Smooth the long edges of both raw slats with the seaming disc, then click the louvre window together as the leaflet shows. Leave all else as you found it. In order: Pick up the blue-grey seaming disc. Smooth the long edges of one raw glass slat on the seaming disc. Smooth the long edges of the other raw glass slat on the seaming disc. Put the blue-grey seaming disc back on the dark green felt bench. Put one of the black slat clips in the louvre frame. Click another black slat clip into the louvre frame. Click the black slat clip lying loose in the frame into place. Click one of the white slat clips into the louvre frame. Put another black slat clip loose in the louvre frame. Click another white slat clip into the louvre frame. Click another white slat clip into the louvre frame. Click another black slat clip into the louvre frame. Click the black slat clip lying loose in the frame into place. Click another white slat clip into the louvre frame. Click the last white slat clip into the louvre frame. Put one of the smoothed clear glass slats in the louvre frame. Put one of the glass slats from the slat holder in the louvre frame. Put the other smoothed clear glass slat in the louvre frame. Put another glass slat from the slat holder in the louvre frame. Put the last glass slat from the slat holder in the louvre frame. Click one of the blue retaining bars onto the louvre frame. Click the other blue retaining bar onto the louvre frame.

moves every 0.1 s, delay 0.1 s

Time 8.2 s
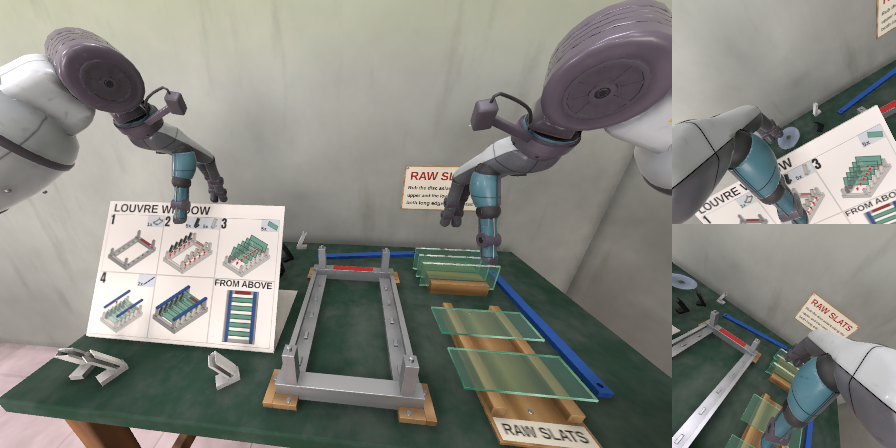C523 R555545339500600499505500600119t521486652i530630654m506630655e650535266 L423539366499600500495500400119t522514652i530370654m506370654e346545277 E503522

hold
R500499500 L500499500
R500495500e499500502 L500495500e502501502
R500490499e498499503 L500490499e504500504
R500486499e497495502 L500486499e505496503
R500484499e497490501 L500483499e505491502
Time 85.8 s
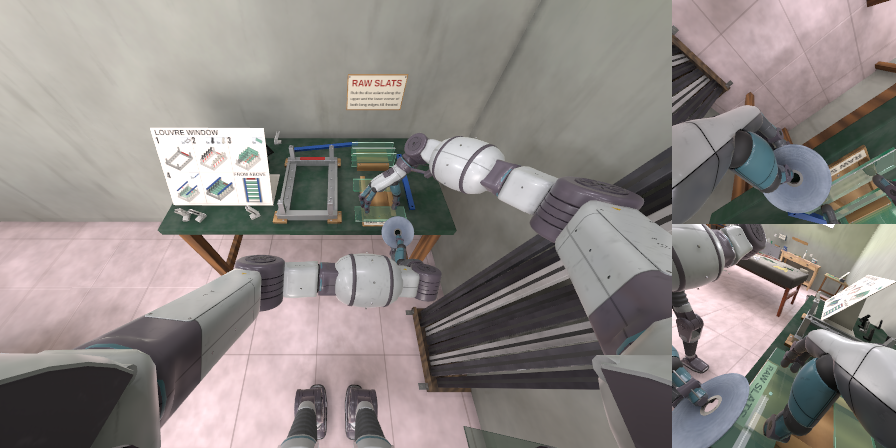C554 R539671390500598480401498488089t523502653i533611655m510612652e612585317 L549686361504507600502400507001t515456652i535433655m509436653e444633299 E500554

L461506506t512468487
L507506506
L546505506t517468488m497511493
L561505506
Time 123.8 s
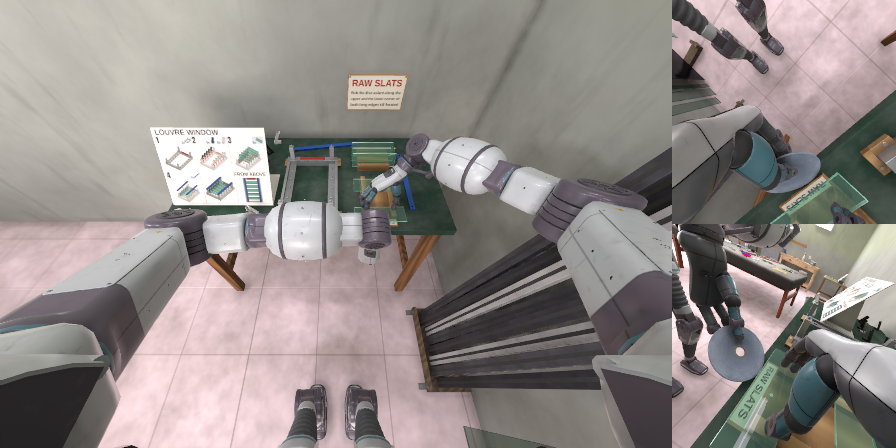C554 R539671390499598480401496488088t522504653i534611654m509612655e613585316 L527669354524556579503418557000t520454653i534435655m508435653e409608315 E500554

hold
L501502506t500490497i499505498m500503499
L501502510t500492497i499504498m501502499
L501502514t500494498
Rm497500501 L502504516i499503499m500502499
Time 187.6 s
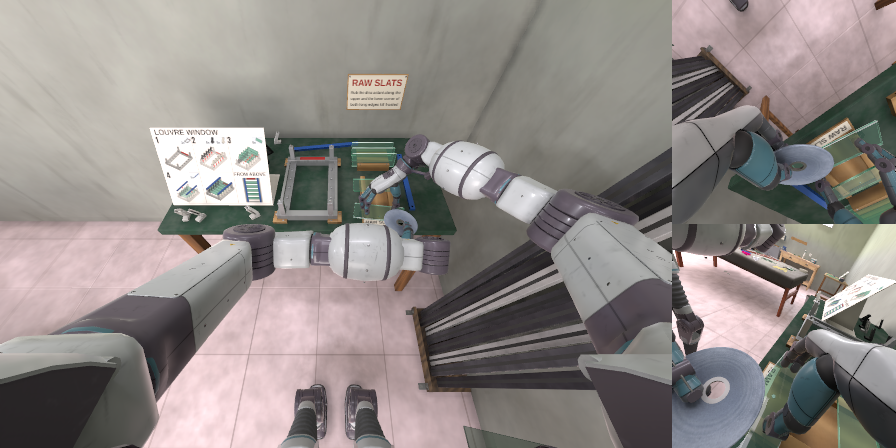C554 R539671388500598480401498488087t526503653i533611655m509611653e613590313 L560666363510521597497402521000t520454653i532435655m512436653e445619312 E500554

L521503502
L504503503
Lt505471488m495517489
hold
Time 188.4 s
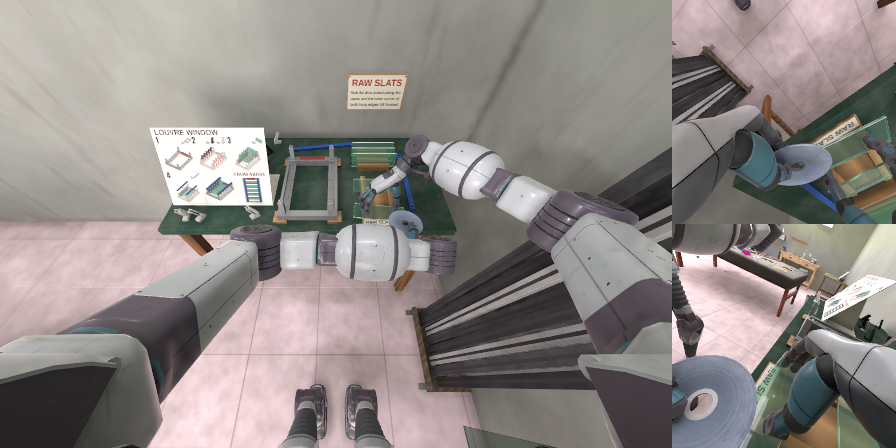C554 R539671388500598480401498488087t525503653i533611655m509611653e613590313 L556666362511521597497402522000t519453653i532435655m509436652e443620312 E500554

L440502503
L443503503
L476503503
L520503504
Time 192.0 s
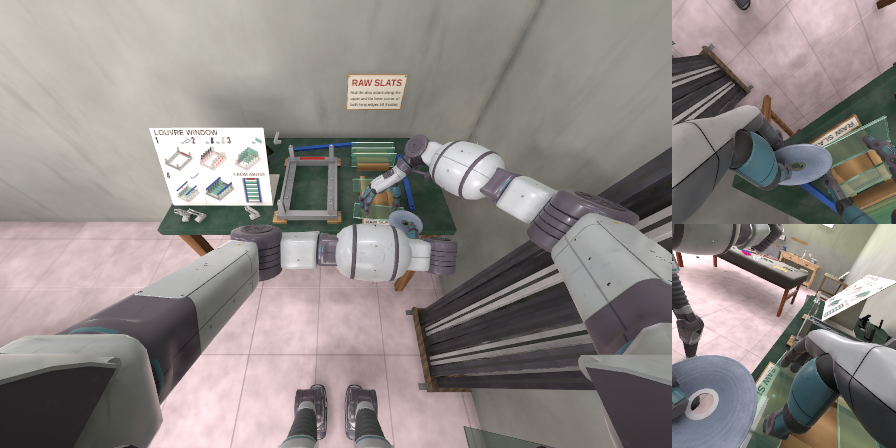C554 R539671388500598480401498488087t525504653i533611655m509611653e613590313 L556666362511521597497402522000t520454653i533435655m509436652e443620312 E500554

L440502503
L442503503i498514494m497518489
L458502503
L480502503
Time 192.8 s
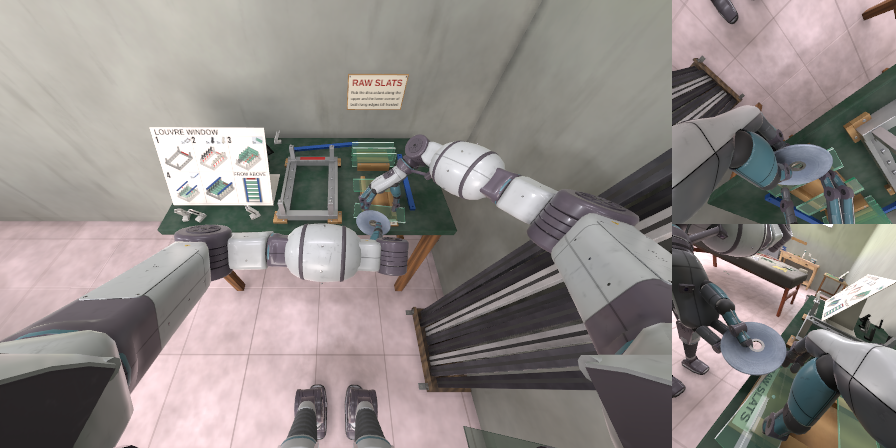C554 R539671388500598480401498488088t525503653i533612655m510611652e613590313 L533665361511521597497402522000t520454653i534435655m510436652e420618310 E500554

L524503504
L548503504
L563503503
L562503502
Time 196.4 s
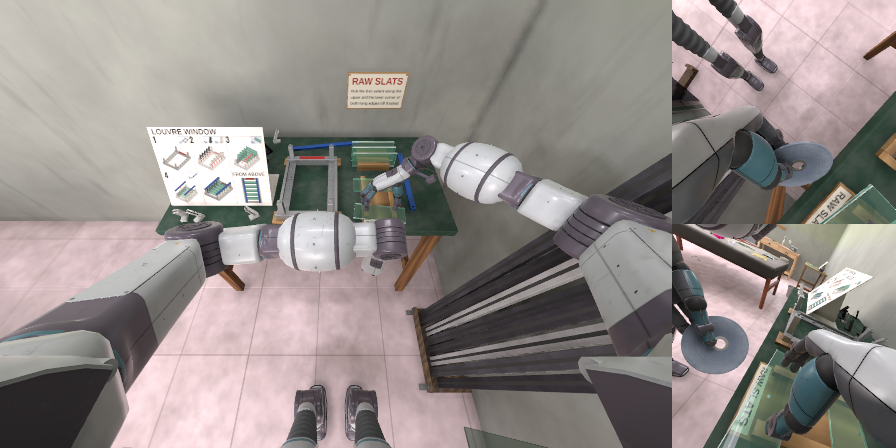C555 R539666387499600491400499508089t521504653i533613655m509613654e625587303 L525669343523561576519421558000t521454653i534434655m511436652e412614309 E500554

R499501493509518498500 L466486492503500499500t504479493m496514492
R500504497503527500500e521492481 L473489495502499499500
R501505499500533501500e518492484 L476491497502499499500i498510496
R500504498500534500500e514502482 L483494497
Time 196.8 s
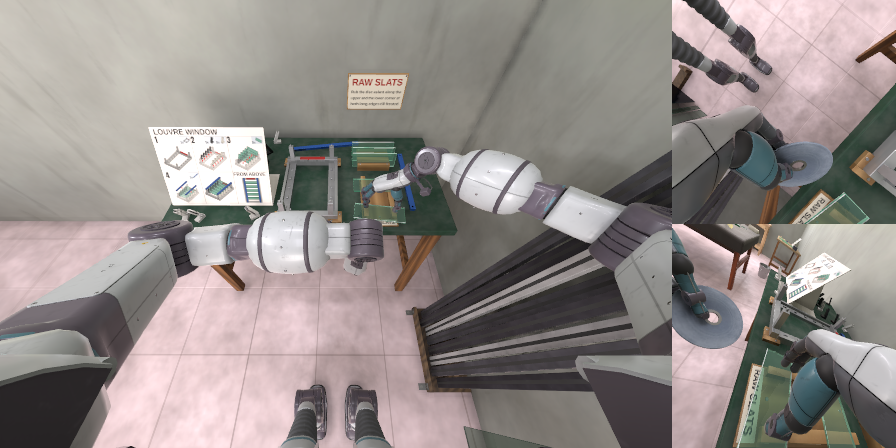C555 R539666387500600499409501541089t521503653i533613655m509613654e634583296 L513662341524557579518418554000t521454653i534435655m511436653e399611306 E500554

R499505496500533500500e507520477
R499504497501533501500e501535474
R500503499501535500500e496539475
R501505498500537500500
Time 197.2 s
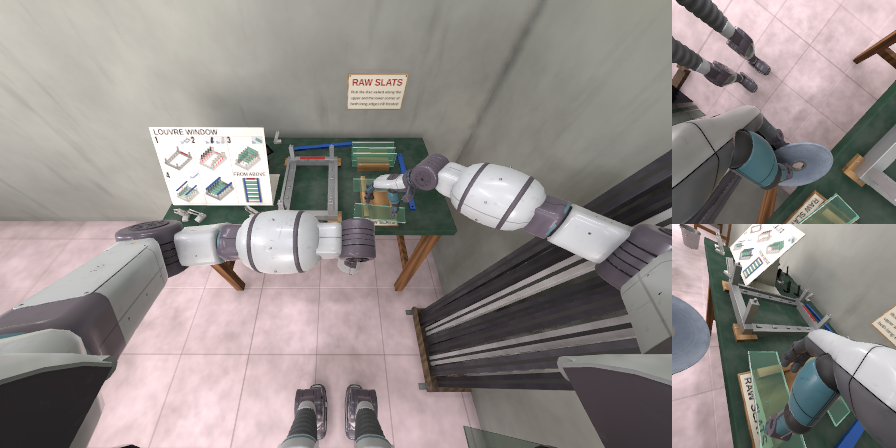C555 R539666386500600498437501578089t521503653i533613655m509613654e635594288 L511661341524557579518418554000t521454653i535435655m511436653e397610306 E500554

R500503500501538500500
R500502500501542499500
R498504498500547499500
R499502499500542499500
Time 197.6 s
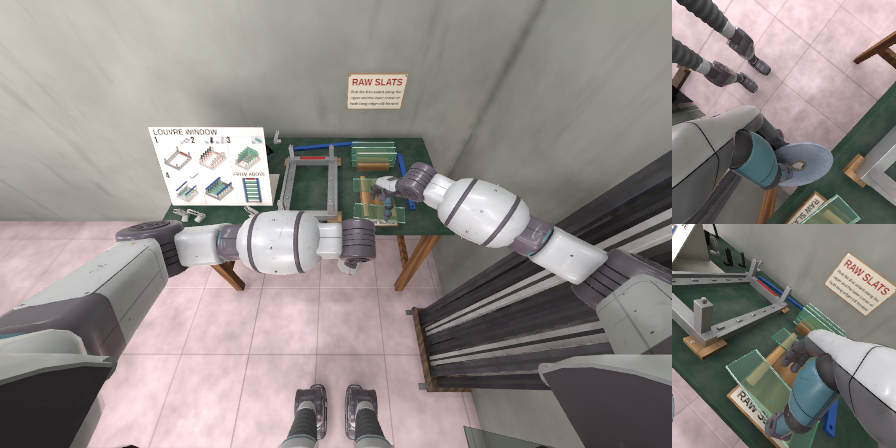C555 R539666386498600499491501600089t521503653i533613655m509613654e629606284 L511662341524557579518418554000t521454653i535435655m511436653e397610306 E500554

R499502499501524498500
hold
R501503499500501498500
Lt504479493i497508497m496513492
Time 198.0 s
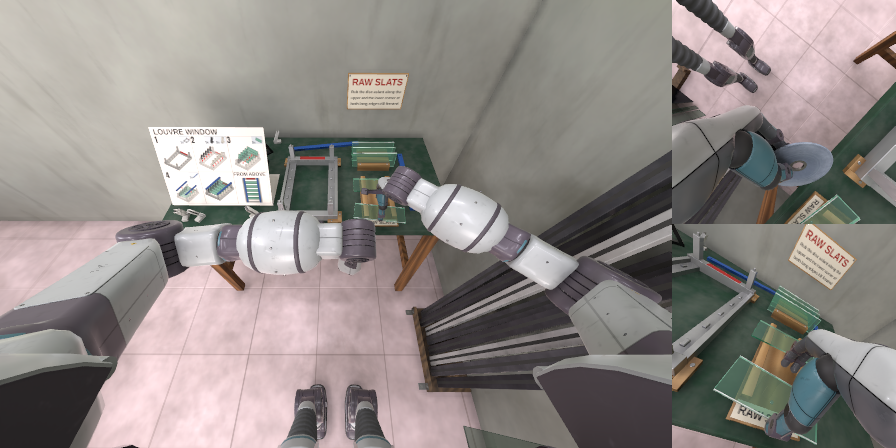C555 R539666386499600500512500599089t521503653i533613655m509613654e625611285 L511662341524557579518418554000t521454653i535435655m511436653e397610306 E500554

hold
hold
R499503499 L499501498
R499504499 L499500496
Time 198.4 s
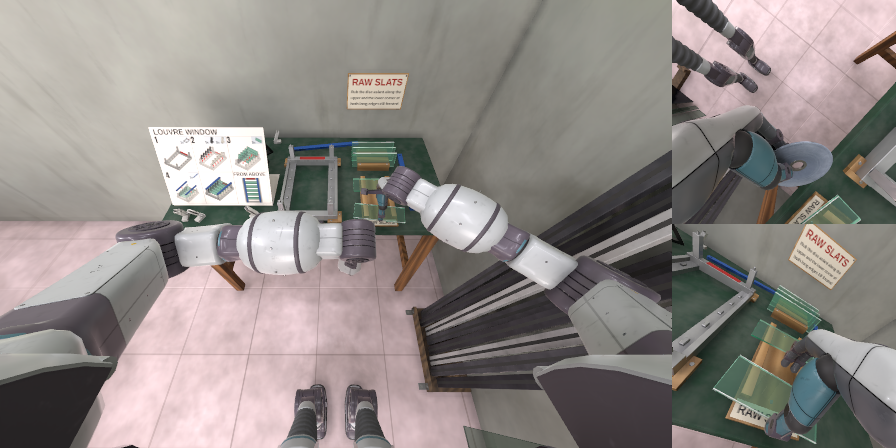C555 R539666386500600500512500599089t521503653i533613655m509613654e624611285 L511662341524557579518418554000t521454653i534434655m511436653e397610306 E500554

hold
hold
hold
R501509499t500502500i500499500m500498500
R501517498t500506500i500496500m500495500e500502497
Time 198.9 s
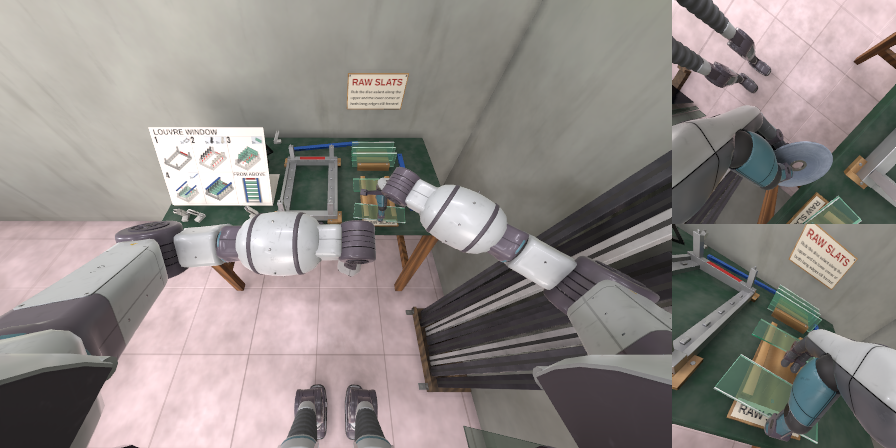C555 R538667386500600500512500599089t521503653i533613655m509613654e624611285 L511662340524557579518418554000t521454653i534434655m511436653e397610306 E500554

R501521498
R501516500t500505500i500496500m500495500
R500511499t500505500i500496500m500495500
Ri500496500m500495500
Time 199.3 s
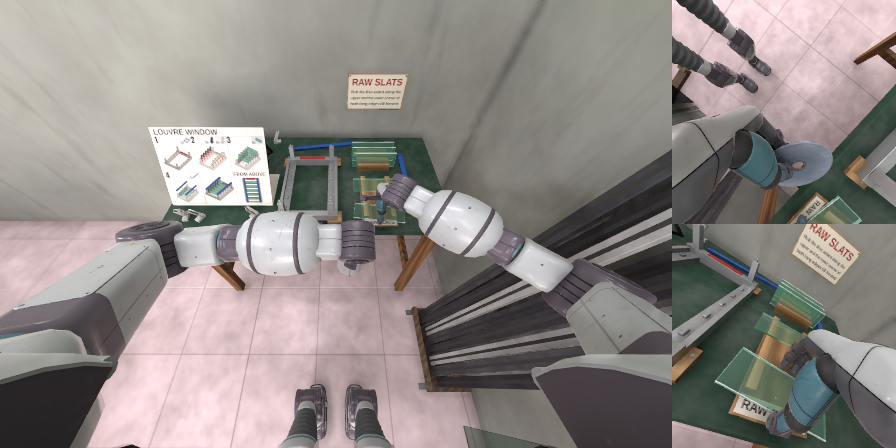C555 R539674386500600499512501599078t522509653i533608655m509607654e623613284 L511662340524557579518418554000t521454653i534434655m511436653e397610306 E500554

Rt500499500i500496500m500495500
Ri500496500m501500500
Ri500496500
Ri500496500m500501500
Rt500508500i500497500m500496500
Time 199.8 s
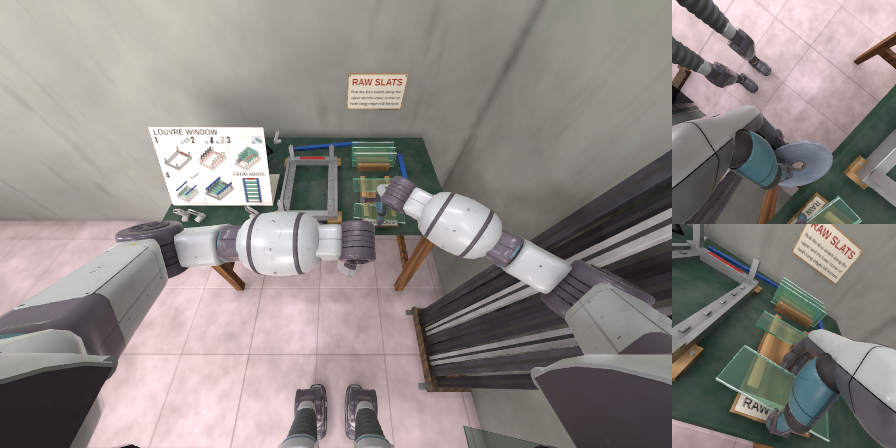C555 R539675386500600500512500599074t521509653i533603655m509604655e623613284 L511662340524557579518418554000t521454653i534434655m511436653e397610306 E500554

Rt501517500i500494500m499492499
Rt501523498i499490499m500489498
hold
Rt501522498i499488499m500488498
hold
R500499501
hold
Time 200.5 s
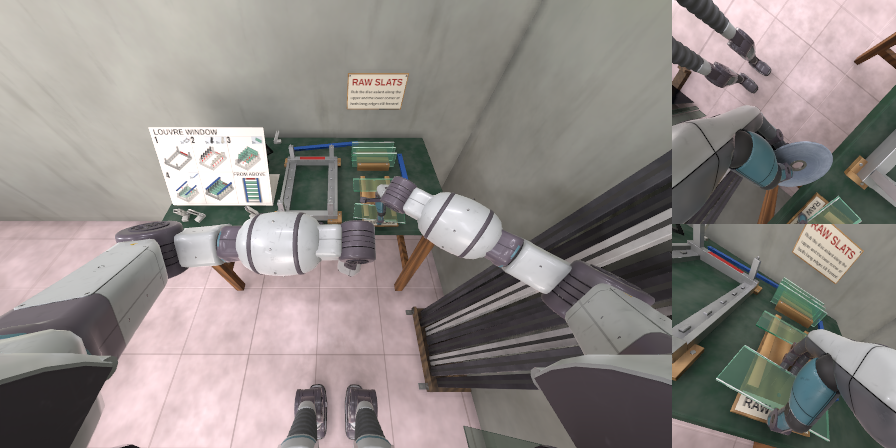C555 R539675386500600499512501599070t521512653i533602655m509602654e623613284 L511662340524557579518418554000t521454653i534434655m511436653e397610306 E500554

R500499501
hold
R500499500
hold
R501498499501498500500
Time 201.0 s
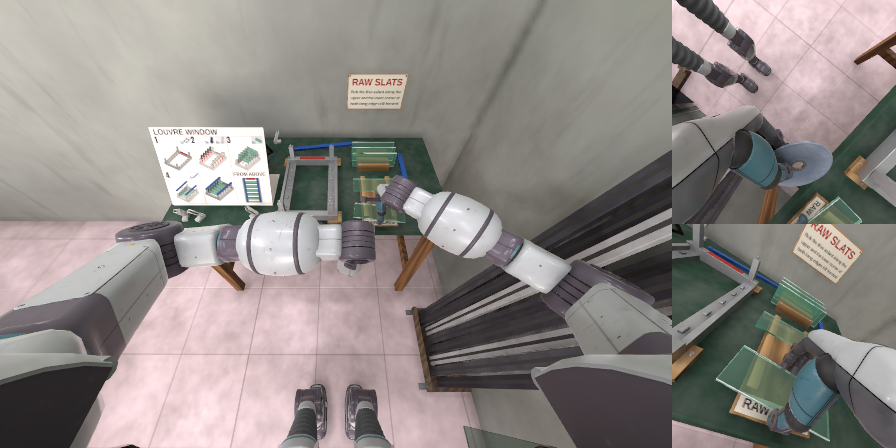C555 R539674386500600499512501599070t521512653i533602655m509602654e623613284 L511662340524557579518418554000t521454653i534434655m511436653e397610306 E500554

R501494496501494500500
R501495494500491499500
R501500494500490500500 L500500499
R501505495500492500500t501513499i500494499m500494499
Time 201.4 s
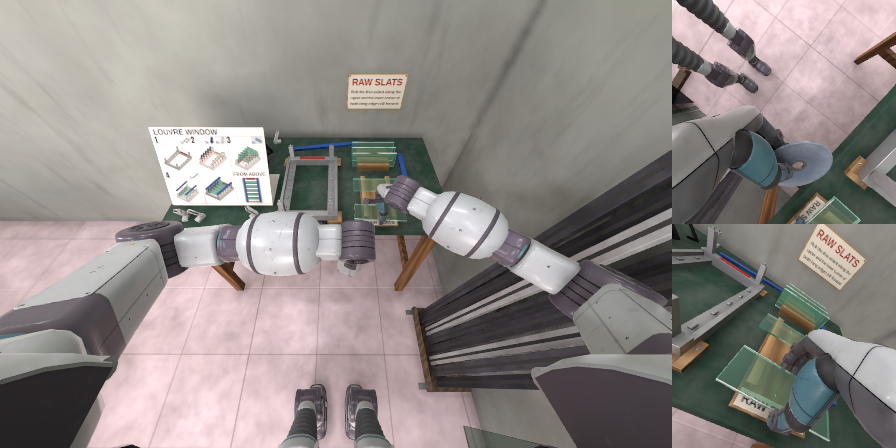C555 R539673385501600500503500600070t521512653i533602655m509602654e626611283 L511662340524557579518418554000t521454653i534434655m511436653e397610306 E500554

Rt500501500i500499500m500499500
Rt500499500i500501500m500501500
hold
R500500500t501500500i500501500m500501500
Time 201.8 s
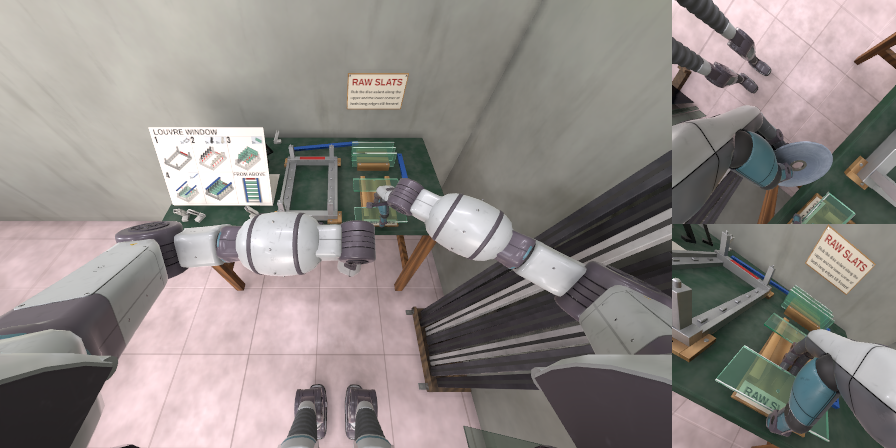C555 R539674384500600500498500600073t521510653i533603655m509603655e627610282 L511662340524557579518418554000t521454653i534434655m511436653e397610306 E500554

Rt500499500i500501500m500501500
Rt500496500i500505500m500505500
Rt500493500i500508500m500508500 Lm496512493
Rt500495500
Rt500498500
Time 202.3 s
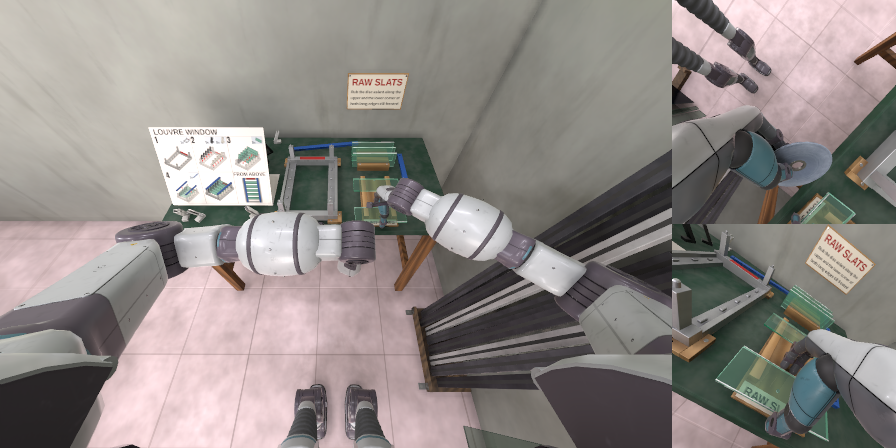C555 R539674384500600500498500600087t522504653i534610655m509611655e627610282 L511662340524557579518418554000t521454653i534434655m509436653e397610306 E500554

Lt505480493i498510496m498511494
Rt500501500
R500495500
R500486500
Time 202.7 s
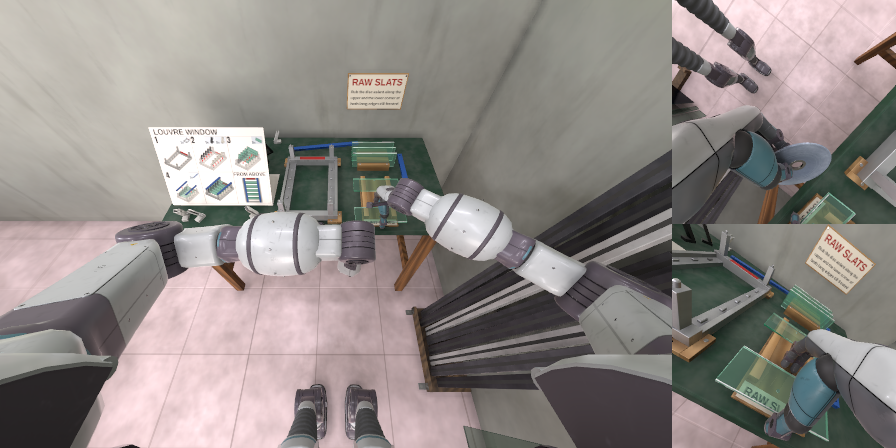C555 R539674384500600500498500600087t521504653i534611655m509612655e628610282 L511662340524557579518418554000t521454653i535434655m508436653e397610306 E500554

R500481500500491500500 Li497509497m500510495
R500488500500474500500e519475503
R500496500499461500500
R501500500499458500500 Li497510496m498511494
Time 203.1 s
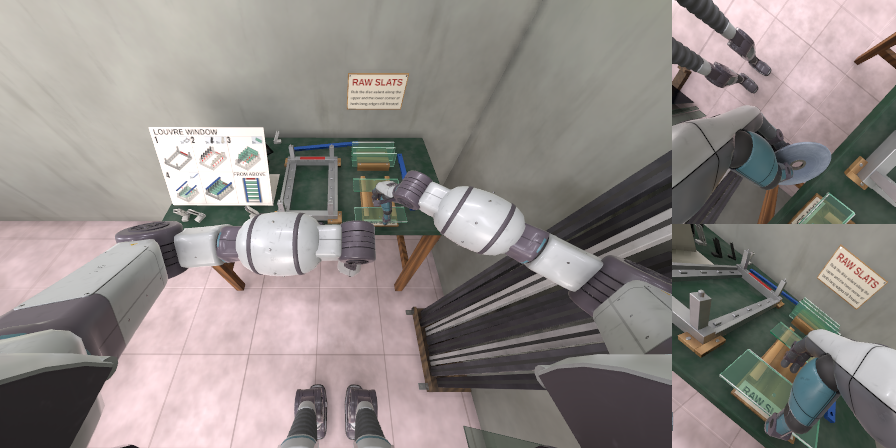C555 R539669383501600500476500597087t521504653i533611655m509612655e631605283 L511662340524557579518418554000t522454653i535434656m510436653e397610306 E500554

R501499501500460501500
R500500501500463501500e508471514
R500500501499466501500
R500499501499467501500
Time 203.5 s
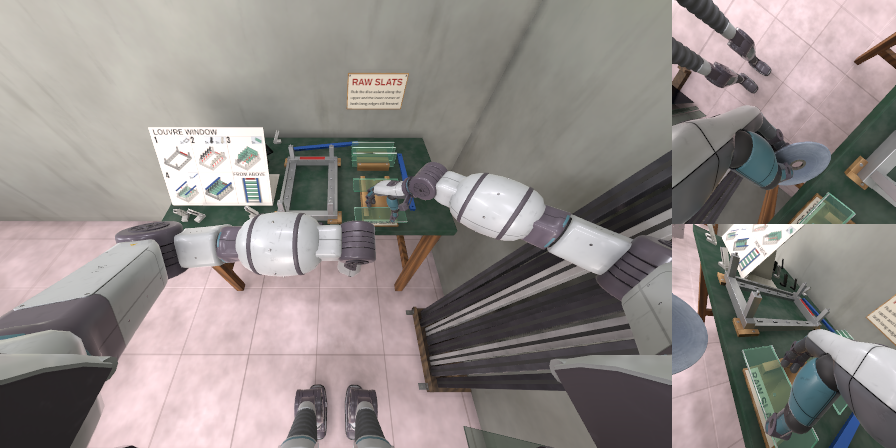C555 R539669383502600501425501566087t521504653i533611655m509612655e637591288 L511662340524557579518418554000t522454653i534434655m509437653e397610306 E500554

R501500501499467501500
R500500501499466501500
R499499501499465501500 Lt503480493m498510495
R499499500499461501500
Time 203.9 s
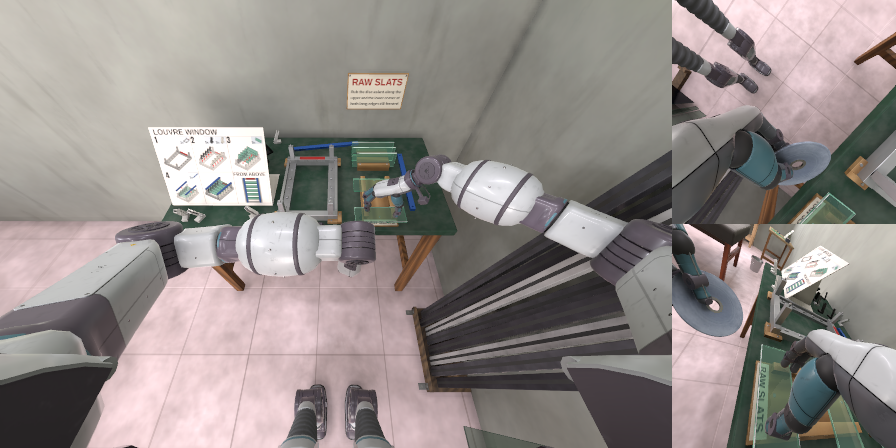C555 R540669384501600501403500524087t521504653i533611655m509612655e632590294 L511662339524557579518418554000t522454653i534434655m509437653e397610306 E500554

R499500500497460500500e471502529
R499500504491474501500
R500500507485490501500
R500503506483498501500
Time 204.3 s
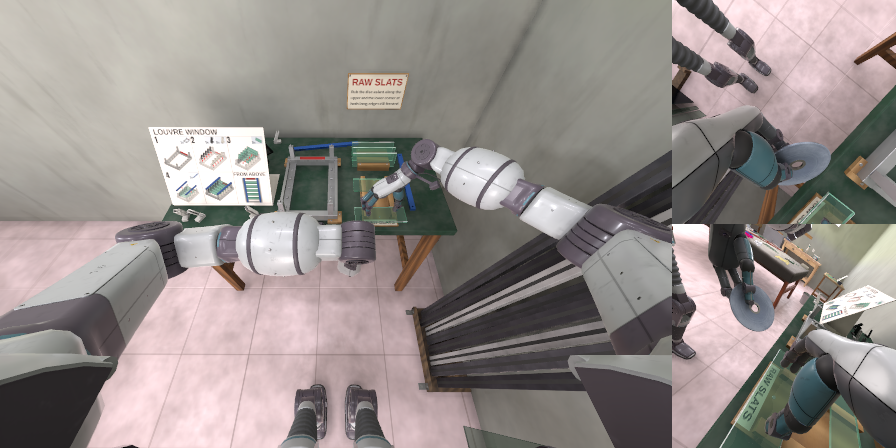C555 R540669384500600494401499487087t521504653i533611655m509612655e624591302 L511662340524557579518418554000t521454653i534434655m508437653e397610306 E500554

R500504506485500501500
R500510504 Lt503480493m500509495
R500516501497500499500
R500521499
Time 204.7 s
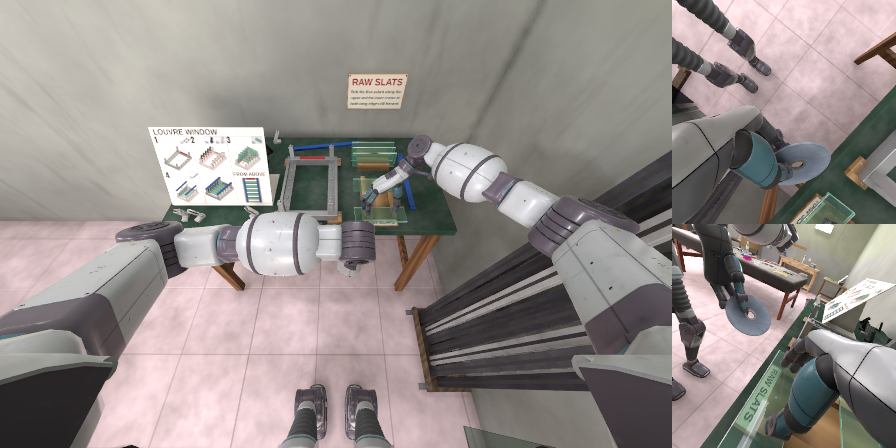C555 R539670386499598478401496487087t522504653i533611655m509612655e614593309 L511662340524557579518418554000t521454653i534434655m508437653e397610306 E500554

R501526498e494508500
R502526497t497502500m499501501
hold
R504526498t496504501
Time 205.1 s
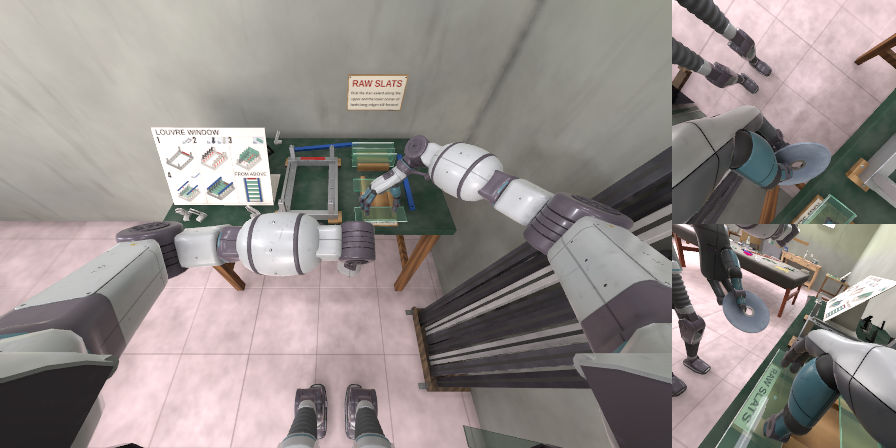C554 R539671388501598480401498487089t523501653i533611655m510610652e613592312 L511663340524557579517418554000t521454653i534434655m508437653e397611307 E500554

Rt496505501m498503503
Rt495506501m497504503 L505499507
Rm497504504 L522501514500499498500
L540504521499497496500
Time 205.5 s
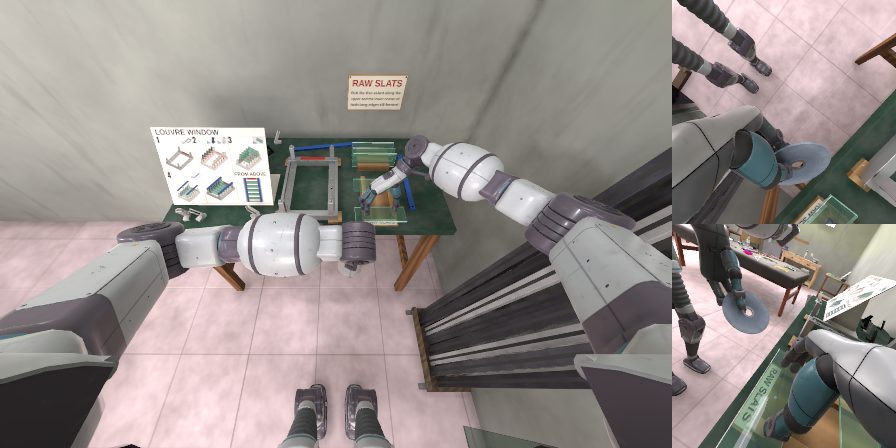C554 R539671388501598480401498487089t523502653i533611655m510610653e614592312 L514663342524557579516418554000t521454653i534434655m508437653e400612308 E500554

Rt495507500m497505504 L549506525498496494500
L550507525498496494500e541512506
Rt494507501m497505504 L546506524499496494500
Rt494507501 L540507522500497495500t502480493i498511496
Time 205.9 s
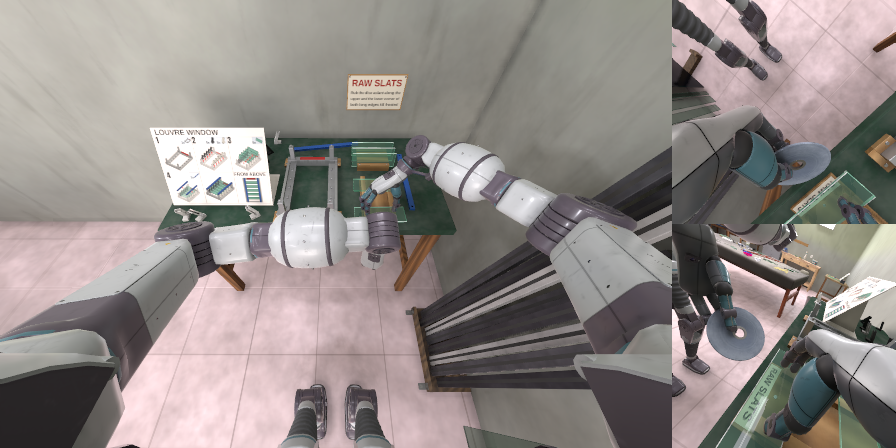C554 R539671388500598480401497487088t523503653i533611655m510612654e613592312 L531666349524557578508418557000t521454653i534434655m508437653e412615311 E500554

L525513519500498497500
Rt493507500m497505503 L512517516
R502527498 L503513511500500499500
Li497509497
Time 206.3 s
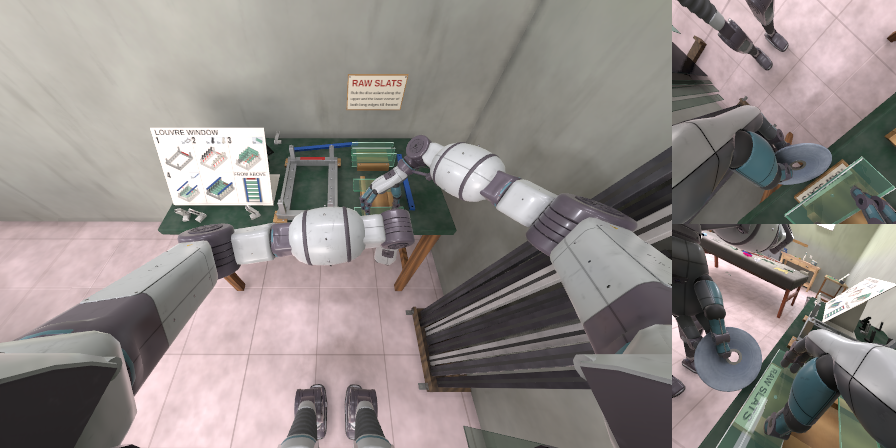C554 R539671388499598480401497487087t523504654i533611655m509612655e613592312 L540671355524556579503418557000t521454653i536435655m508436653e423618311 E500554

hold
Rt493507500
hold
Rm497505502
Rt492507499 L500501506
L500501507
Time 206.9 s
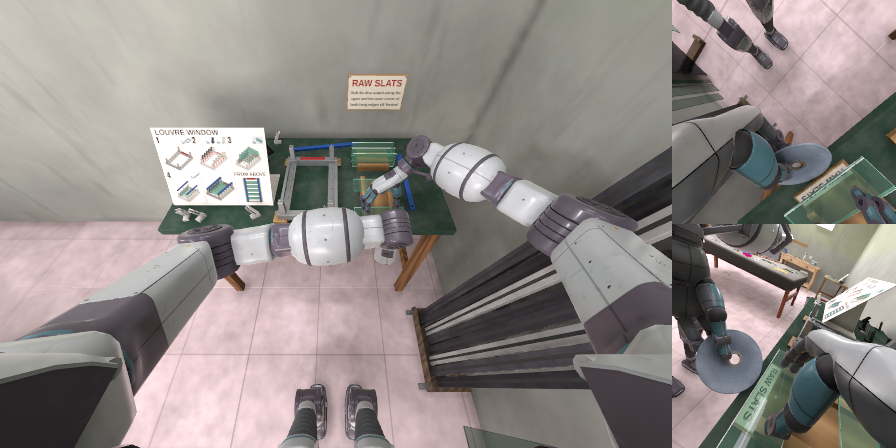C554 R540671388499598480401497487087t522504653i533611655m509612655e614592312 L540671355524556579503418557000t521454653i535434656m508436653e423618311 E500554

L501501508t501480493i496510496
Rt492507500 L501501507
hold
hold
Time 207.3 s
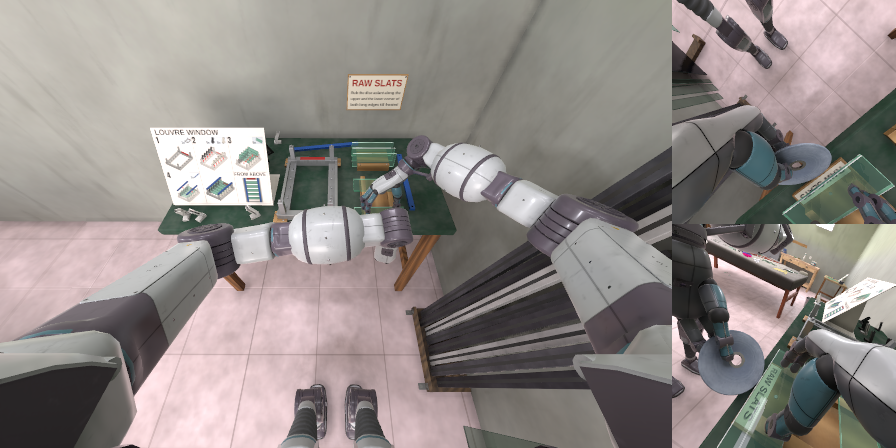C554 R540671387499598480401496488088t522504653i533611655m509612654e614592311 L540671356524556579503418557000t520454653i534434655m508436653e423618312 E500554

hold
Rt491507500 L501501508t501485495i498508497m500507496
L499500512t501488496i499507497m500506497
Rt491508501 L491500511t501490497i499506498m500505498
L480501509t501491497i499505498m499504498
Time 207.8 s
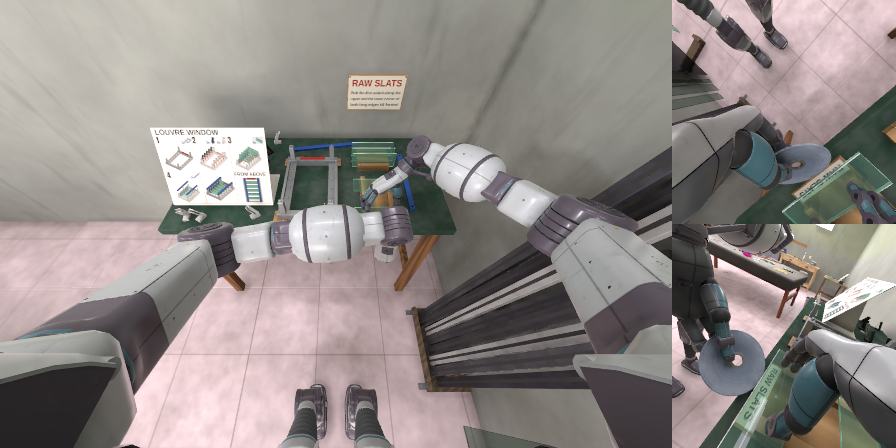C554 R540671388499598480401496488088t521504653i533611655m509612655e614592312 L539670357524556579503418557000t520455653i534435655m509436653e422617312 E500554

L473503507
Rt492507500 L474503507t501492498m499503499
Rt497503500i500499500m500500501 L485502504i499504499
Rt499506500i500497500m500498500 L495502503t501493498m500502499
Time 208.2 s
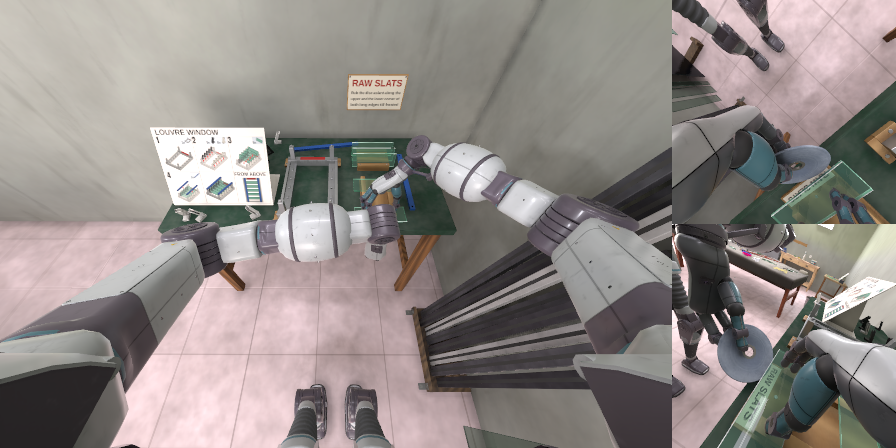C554 R540671387499598480401497488087t522504654i533611655m509612655e614592311 L530670358524556579503418557000t520455653i534435655m508436653e413616310 E500554

Rt500509500i500496500m500496500
hold
Rt498508500i500499500m499498501
Rt497507500i500501500
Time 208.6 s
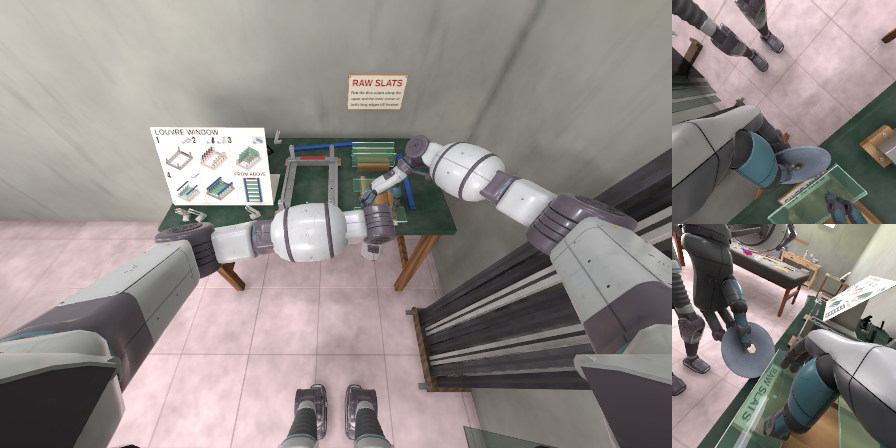C554 R539671388501598480401498487086t524503653i533608655m511611653e613592312 L529670357524556579503418557000t520455653i534434655m509435653e413616310 E500554

Rt497505500i500502500m498499501
Rt497504501i500503500m498499502 L501503502t501494499
hold
Rt497503501m498500502
Lt501493498
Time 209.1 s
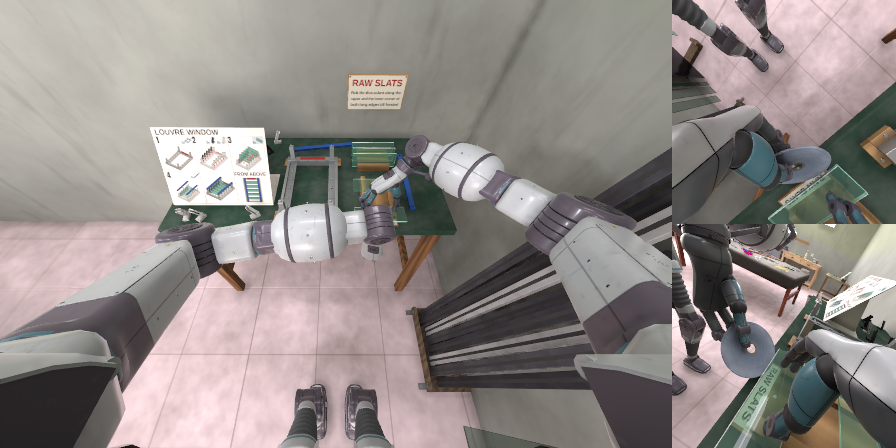C554 R539671388501598480401498487088t524502653i533610655m511611653e613592312 L529670357524556579503418557000t520455654i534434655m509435653e413616310 E500554

hold
Lt501489497i498506498m500505498
Ri500501500 Lt502481494i497510496m499508496
L501500498498500500500t503476491i497512495m499510494
L501495487495501501500
L501490478493501502500t503476491i497513495m499511494
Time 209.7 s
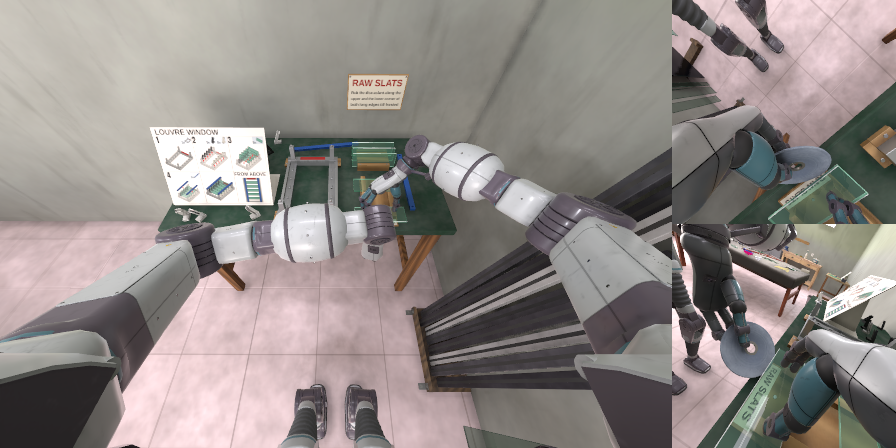C554 R539671388501598480401498487088t524502653i534611655m511611653e613592312 L529669356524557578503419558000t520454653i534435655m509436653e413616310 E500554

Rt497503500 L500488475492501502500
L501490480493501502500m498512494
L501496491
hold
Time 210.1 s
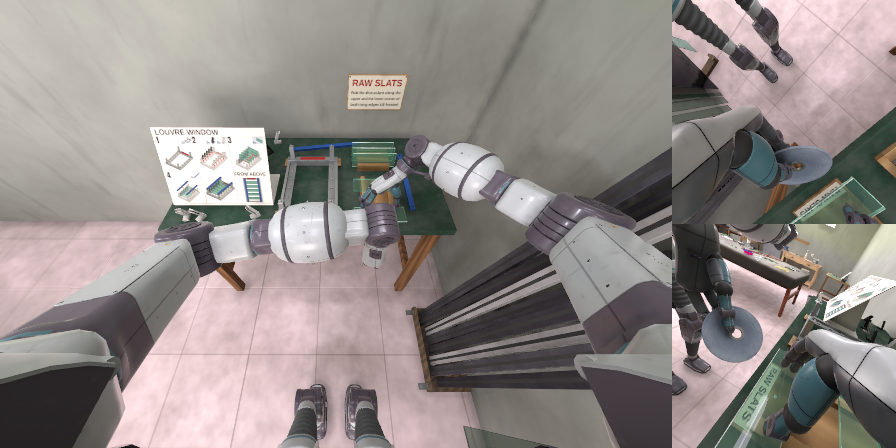C554 R539671388501598480401498487089t524502653i534611655m510611653e613592312 L529665346524564573505424565000t520454653i534435655m510435653e413615311 E500554

hold
hold
L515506510502499499500
L528509517505499499500
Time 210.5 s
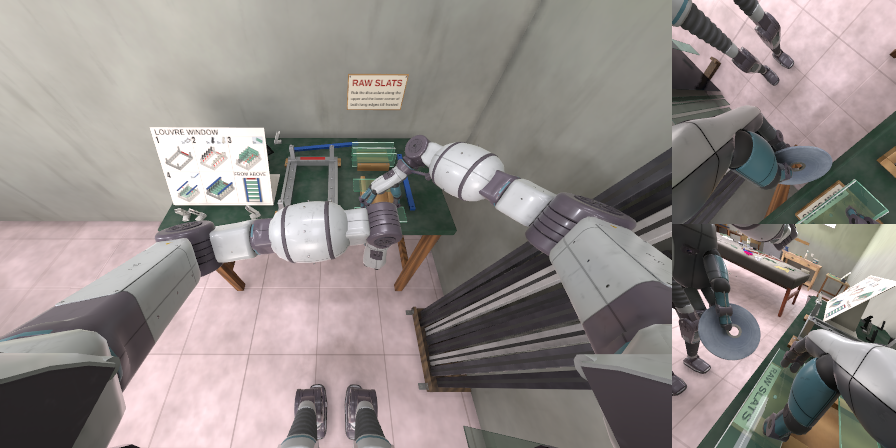C554 R539671388501598480401498487089t524502653i534611655m510611653e613592312 L529664345524565572506425566000t520454653i534435655m510436653e413615311 E500554

L533512519506499499500
L526512518505499499500
L515516515503499499500
L506518512
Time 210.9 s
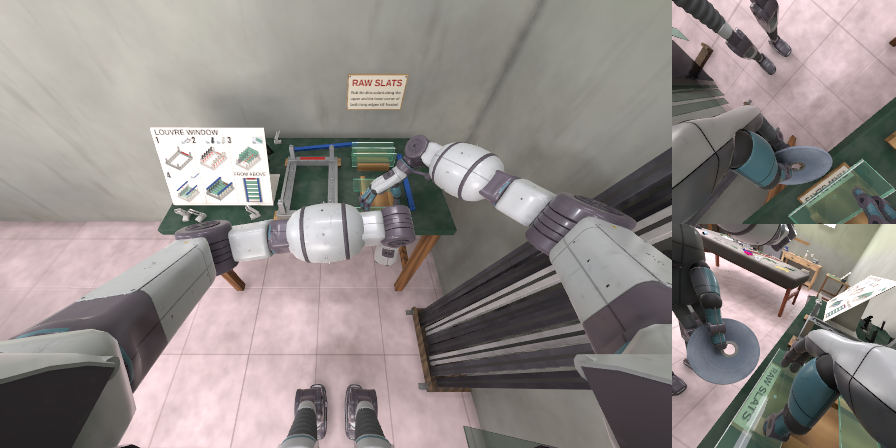C554 R539671388501598480401498487088t524503653i534611655m510611653e613592312 L541668352524559578503420560000t520454653i534435655m510436653e424617312 E500554

L501514508
L501507504
hold
hold
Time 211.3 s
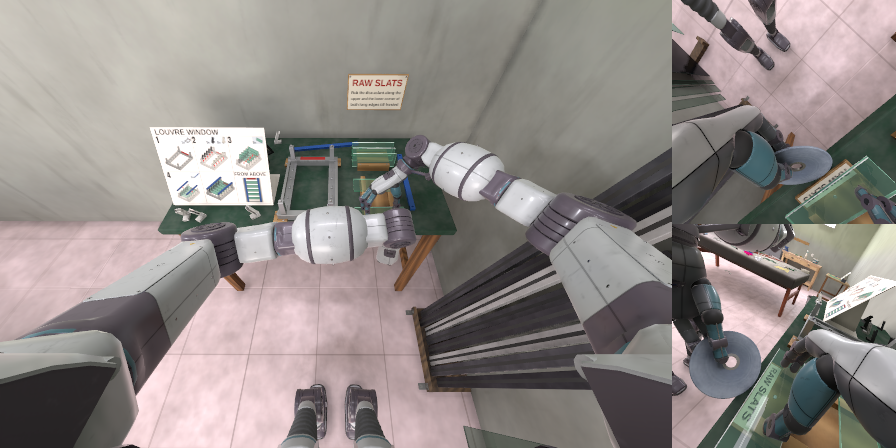C554 R539671387501598480401498487089t524502653i534611655m510611653e613592312 L541672354524558578503419559000t520454653i534435655m510436653e425618312 E500554

hold
L501502508t503479493i497511496
L501501513t503484495i498509497m498509496
L495501511t502487496i498507497m498508496
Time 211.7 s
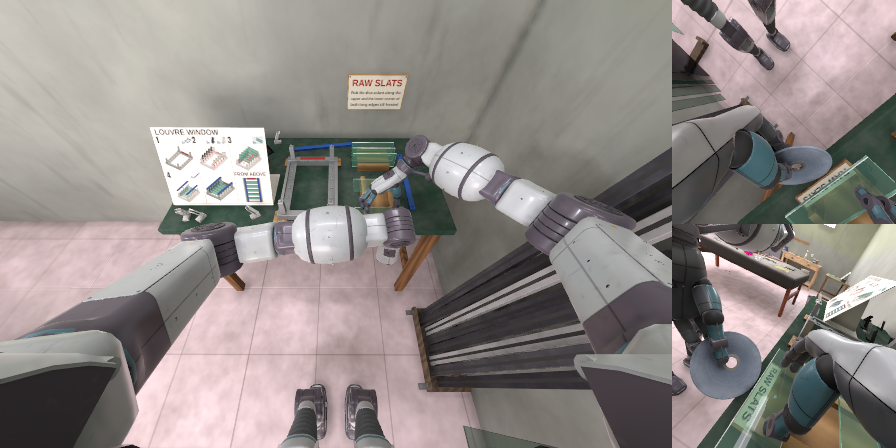C554 R539671388501598480401498487089t524502653i534611655m510611653e613592312 L542671356524558578503419559000t520454653i534435655m510436653e425617312 E500554

L488502507t502488497m498507497e488502497
L484503506t502490497i498506498m499506497
L484503504t502490497i499505498m500505498
L484502505t502491497m500503498
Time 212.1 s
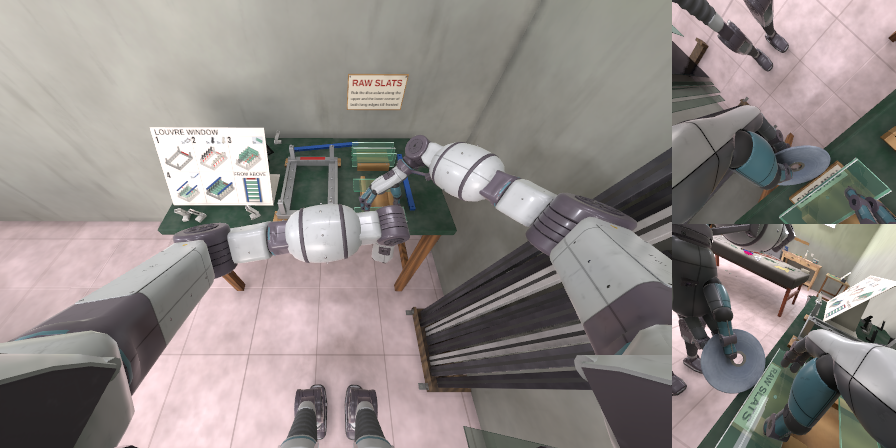C554 R539671387501598480401498487089t524502653i534611655m510611653e614592312 L536671356524558578503419559000t521455654i534435655m509437653e420617311 E500554

L484504505i499505498m500503499
L484503505t501492498
L483504505
L484503505t500492498i499504499m499503499
